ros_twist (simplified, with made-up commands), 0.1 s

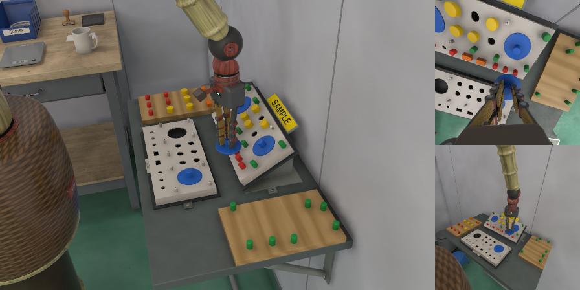R 602 145 145, 0 -1 -100, 52 -86 1, 18. Base. Camera 547 -825 848, 2 80 -60, 100 -6 -4

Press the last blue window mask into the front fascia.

twist: {linear: {x: -0.143, y: 0.198, z: 0.001}, angular: {x: -0.01, y: 0.02, z: 0.45}}
gripper: {position: 0.000}
cmd_vel: {linear: {x: 0.000, y: 0.000}, angular: {z: 0.00}}
